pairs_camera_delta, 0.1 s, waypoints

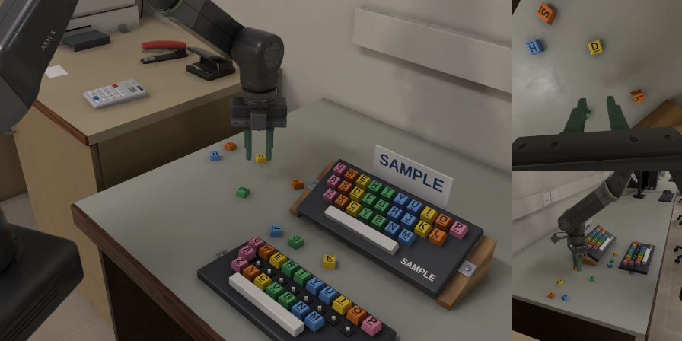R 6 -36 1163, 0 85 52, 100 1 -1, 30. Base. Camera 654, 0 -85 -53

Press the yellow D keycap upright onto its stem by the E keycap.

position x=+5 y=-21 z=+67 rotation rx=+0.3 ry=-9.7 rz=-5.9 | base forward=+0 left=+0 turn_left=+0.0
